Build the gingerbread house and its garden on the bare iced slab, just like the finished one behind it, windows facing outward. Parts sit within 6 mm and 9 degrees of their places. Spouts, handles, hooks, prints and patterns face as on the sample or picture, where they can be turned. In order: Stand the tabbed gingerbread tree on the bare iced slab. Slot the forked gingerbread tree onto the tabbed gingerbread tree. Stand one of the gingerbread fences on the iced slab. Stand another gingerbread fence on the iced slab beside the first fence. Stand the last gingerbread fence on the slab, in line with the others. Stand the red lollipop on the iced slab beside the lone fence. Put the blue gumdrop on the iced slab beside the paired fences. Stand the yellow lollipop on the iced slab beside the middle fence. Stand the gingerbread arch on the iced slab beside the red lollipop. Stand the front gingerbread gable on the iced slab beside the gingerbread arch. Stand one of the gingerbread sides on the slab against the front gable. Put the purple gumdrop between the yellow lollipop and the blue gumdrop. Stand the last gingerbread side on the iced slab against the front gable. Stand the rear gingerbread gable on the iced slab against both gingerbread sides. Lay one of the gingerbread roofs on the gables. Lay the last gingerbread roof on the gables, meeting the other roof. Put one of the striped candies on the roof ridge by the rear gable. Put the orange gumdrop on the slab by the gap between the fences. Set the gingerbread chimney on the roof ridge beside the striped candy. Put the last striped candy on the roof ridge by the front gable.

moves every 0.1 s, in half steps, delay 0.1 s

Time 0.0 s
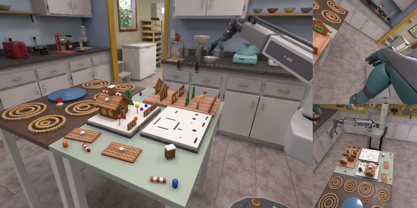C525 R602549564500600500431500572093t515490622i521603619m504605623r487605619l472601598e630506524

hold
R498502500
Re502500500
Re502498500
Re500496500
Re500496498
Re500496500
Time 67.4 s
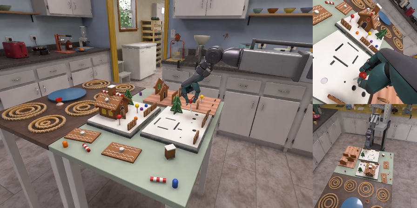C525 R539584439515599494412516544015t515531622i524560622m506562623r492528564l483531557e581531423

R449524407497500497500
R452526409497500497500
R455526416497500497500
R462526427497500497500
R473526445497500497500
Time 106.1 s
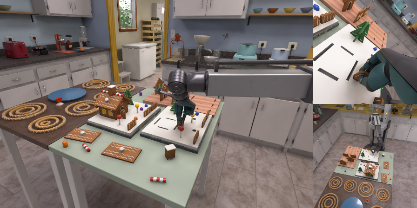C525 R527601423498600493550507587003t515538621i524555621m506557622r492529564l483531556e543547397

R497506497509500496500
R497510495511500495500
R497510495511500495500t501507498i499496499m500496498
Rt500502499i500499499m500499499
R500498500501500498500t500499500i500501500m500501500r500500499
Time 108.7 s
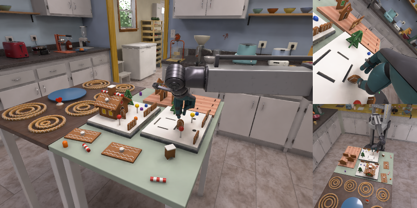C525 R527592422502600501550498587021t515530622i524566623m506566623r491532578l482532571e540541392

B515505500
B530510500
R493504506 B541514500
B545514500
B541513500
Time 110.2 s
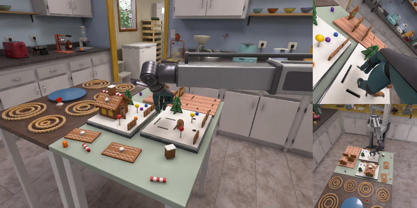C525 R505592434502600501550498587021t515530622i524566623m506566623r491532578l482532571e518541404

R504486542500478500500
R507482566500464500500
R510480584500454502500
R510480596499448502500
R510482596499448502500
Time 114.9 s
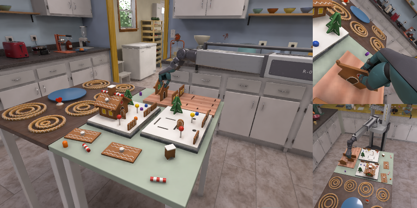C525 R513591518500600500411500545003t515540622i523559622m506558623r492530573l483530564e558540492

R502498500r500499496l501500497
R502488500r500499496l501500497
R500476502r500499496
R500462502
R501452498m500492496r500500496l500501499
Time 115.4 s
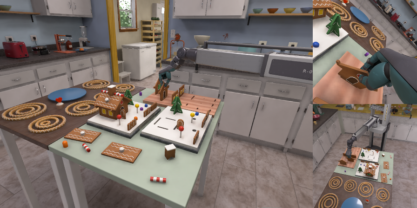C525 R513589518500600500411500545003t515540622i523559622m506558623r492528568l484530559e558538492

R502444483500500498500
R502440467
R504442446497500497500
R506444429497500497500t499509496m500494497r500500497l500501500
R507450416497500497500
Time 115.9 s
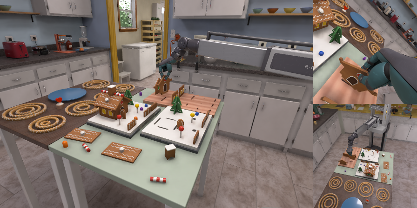C525 R513574511501600500411501545003t516540622i523560622m506556623r492528566l484531557e558525486

R506454406497500497500
R508460404497500495500
R508466404497498495500
R507472400497498495500
R507478400497500495500
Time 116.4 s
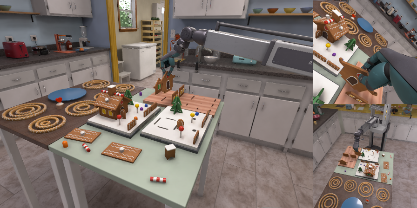C525 R515562483505600498411506544003t516540621i523560622m507556623r492528564l483531557e560514460

R507486400497500495500
R507492398497500495500
R507500398497500495500
R507510400495498495500t498509497
R507524402495498495500
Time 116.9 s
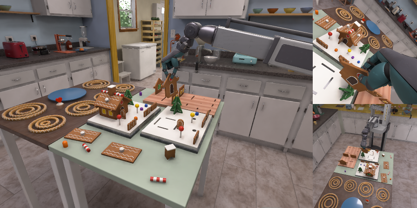C525 R517560458510599496411510544003t516540621i523560622m507556623r492528564l483531557e561512440

R507538408
R504558423497500497500
R504572439497500497500
R503576460
R503568479
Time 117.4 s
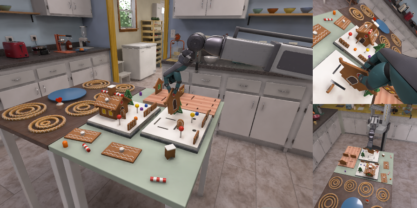C525 R519572435513599494411514544003t516540622i523560622m507556623r492528564l483531557e562522422

R503552493
R500532500
R500516502
R500504502
hold
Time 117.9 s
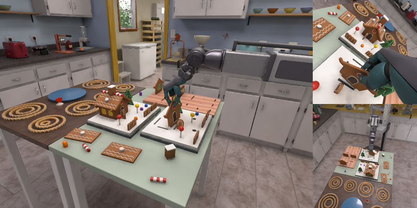C525 R519584432513599493411515543003t516540622i523560622m507556623r492528564l483531557e563532419

R500498502500500498500
hold
hold
hold
hold
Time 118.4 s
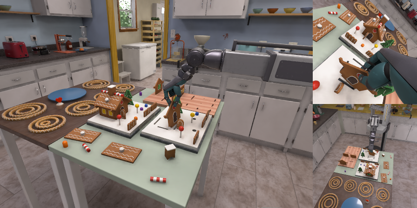C525 R519584432514599493411516543003t516540622i523560622m507556623r492528564l483531557e562531419

hold
R501498504
hold
R501500504
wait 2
R506500501496484501500
R512502497494472499500
R512504497494476499500
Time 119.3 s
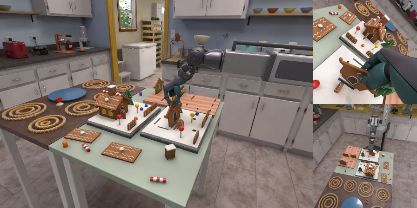C525 R520584432514599493409516539003t516540622i523560622m507556623r492528564l483531557e563532420

R506504499496488499500
R500504502498496500500
R499504504
R499504504
R497504505
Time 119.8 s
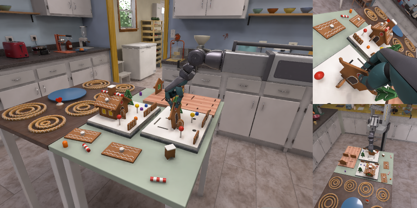C525 R521586431515599492406517528003t516540622i523560622m507556623r492528564l483531557e564533423

hold
R499502504
R499504502
R500504502
R500502502
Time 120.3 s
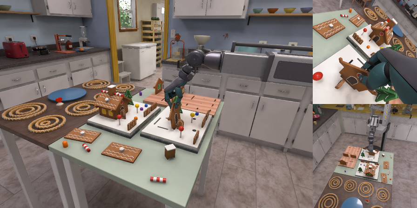C525 R520587432515598492406517528003t516540622i523560622m507556623r492528564l483531557e563533423

hold
R500500502
hold
R502500501500500502500
R515502494505500513500
R528504489511500522500t497508496
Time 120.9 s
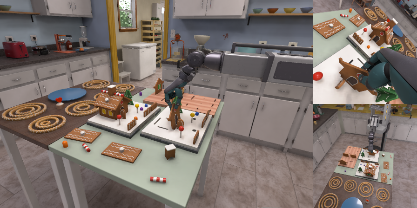C525 R520587432514599493405515528003t516540622i523560622m507556623r492528564l483531557e564534423

R528506489511500522500
R517508494508500515500t498506498i500498500m499495498
R508506498504500507500t500502499i500499500m500498499r500500499
Rt501500500i500501500m500501500r500501500
R500498502i500501500r499500500
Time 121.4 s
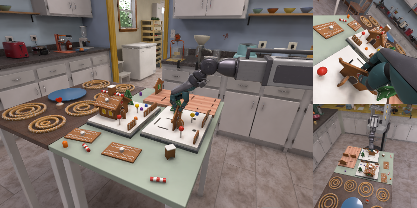C525 R525589430500600500404500529005t516539622i523560622m507557623r492529565l483531557e576538417

Rt500499500i500502500m500501500r500499500
Ri500503500m500501500r500500499
Rt499497500i500503500m500503500r500500499
Rt499492500i500507500m500508500r500500503l500499504
Rt499492500i500507500m500507500l500500504
Rr499502508l500500509
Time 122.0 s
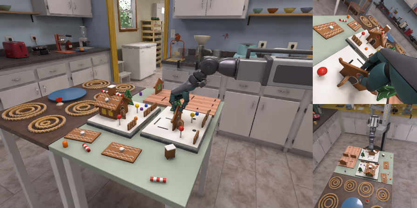C525 R525589429500600500404500529013t516535622i523564623m507561623r492528565l483531557e576538417

Ri500502500r499501506l500500505
R501496504i500499500r499501505l500501508
R502478508r500501503l500501506
R505462519i500498500r500501503l500501505
R511462553502502500500i500498500r500501502
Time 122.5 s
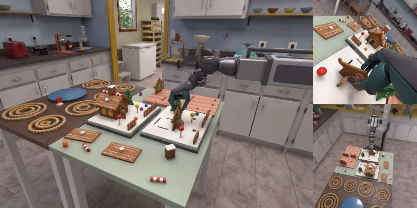C525 R525587430500600500404500529023t515529622i523568623m507566623r491530575l482531567e576537417

R515470589506504499500r500501501l500501502
R519480606505506497500
R520490610505506497500
R520496610506504499500
R520500610508504498500
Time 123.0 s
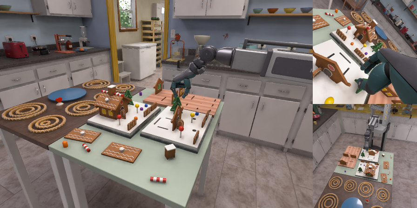C525 R529580451502600503405500532022t515529622i523567623m507566623r492531578l482532570e578531433

R522502610508506498500
R520504612508506498500
R520506610507504496500
R520508610507504496500
R520510608508506498500
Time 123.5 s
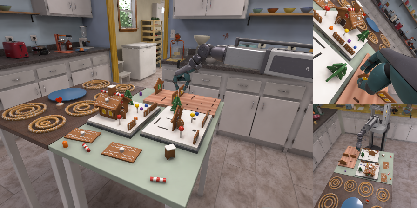C525 R534580481504600509407500536022t515529622i523567623m507566623r492532578l482532570e579531455

R522510608508506498500
R522514610507506496500
R520516610505506497500
R520518608506506499500
R521520604508504498500
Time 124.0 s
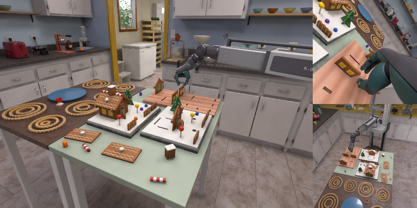C525 R539584510507599514409501541022t515529622i523567623m507566623r492532578l482532570e581534478

R518522592507504496500
R514522577505504497500
R510522551
R507520531
R503512512
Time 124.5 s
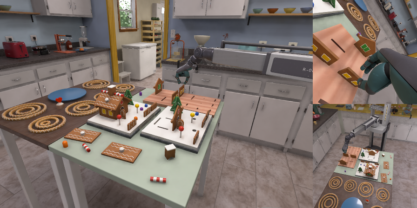C525 R543590532510598518410501544022t515529622i523567623m507566623r492532578l482532570e582539496

R501504504
R500500500502500500500
hold
hold
hold
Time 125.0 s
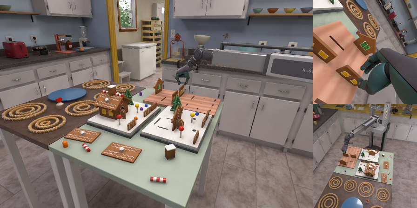C525 R544591534510598519410500544022t515529622i523567623m507566623r492532578l482532570e582541497

hold
hold
R500500500
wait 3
R500512500500502500500t500502500i501499500m500498500
R500524500i501498500
R500534500i500497500
R500536500t500503499i500501500m499498499
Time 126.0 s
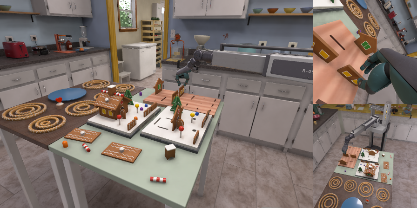C525 R543593533510598519411500545019t515531622i524566623m507565623r492532578l482532570e582543496

R500528502t501507498i499499500m499496499r500499497l501500498
R500518502t500500501i500499500m499500500r499500500l500500501
R500510500t500501500i500499500m500499500r500500499l500500501
Rt499496501i500499500m500502501r500500501
hold
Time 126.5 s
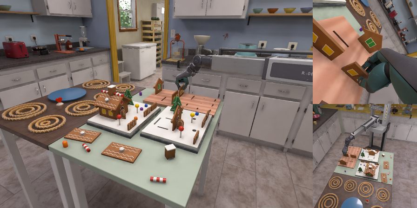C525 R543600533510598519411500545015t515534622i524564623m506562622r491531578l482532570e581548496

Rt500500501i500500501m500499500
Rt500505500i500497500m500495500
Ri500496500
Rt500505500i500495499m500495500
R500500502t500504500i500495499m500495500
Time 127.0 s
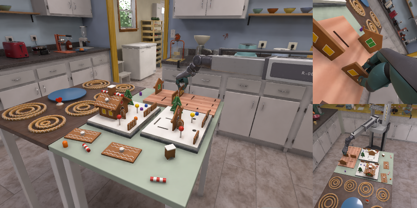C525 R543600533510598519411500545008t515536622i524561623m506559623r491531578l482532570e581548496

Rt500504500m500495500
Rt500499500m501500500
Ri500496499m500501499
Ri500495499
Rt500505499i500499500m500497499
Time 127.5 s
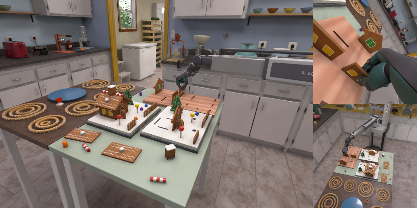C525 R543600533510598519410500545006t515535623i524555621m506557623r491531578l482532570e581548496

Rt501510497i499500500m500495499r500499497l501500499
Rt501515495i499498499m500493498r500499496l501499496
Rt501513495i499495499r500499496l502499496
Ri499494498m499493497r500499496l502499496
Rt501511496r500499496l502500496
Rr500499496l501499496
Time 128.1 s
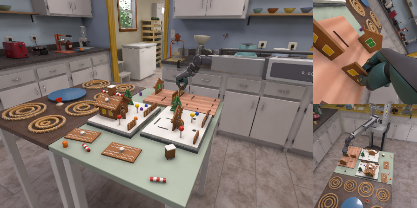C525 R543600533510598519410500545003t515538622i524556621m506556623r492530573l484531564e581548496

Rr500499496l501499496
R500498502r500499496l500499496
R500488502r500499496
R502476500r500499496
R502464500r500499496l501501499
R500452498500502500500
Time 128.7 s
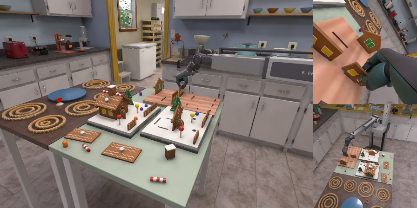C525 R543597533510598519410500545003t515538622i524556621m506556623r492528568l483530559e582546496

R496438491500506500500
R491430480500510500500m500493497r500500497l500501499
R484428461500516498500
R480432441497524497500
R472436424497532497500
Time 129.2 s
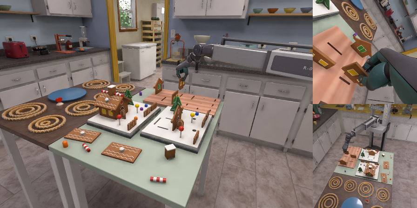C525 R542581528512598518414501551003t515538622i524556621m506556623r492528565l483531557e579532490

R468442417497536497500
R467452411497538497500
R466460409497540497500
R463466406495540497500
R465472405495540497500
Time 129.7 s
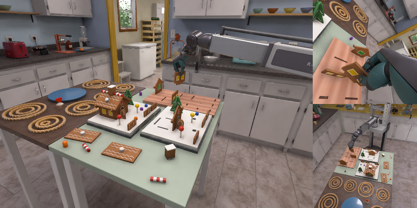C525 R534567506519598511435504576003t515538622i524556621m507556623r492528565l483531556e565519467

R465478404495542497500
R465480405493542497500
R463486404493542497500
R463492404493542497500
R462496402493542497500
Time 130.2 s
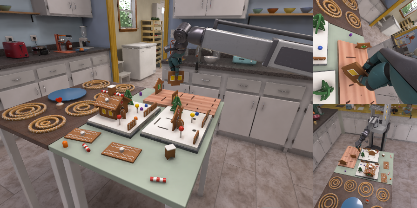C525 R525561479522598499468508595003t515538622i524556621m507556623r492528565l483531556e548513445

R464500402491542498500i499496499m499492496r500501498
R465508404492542500500
R465514405494542499500
R467522405494542499500
R467532405492540500500
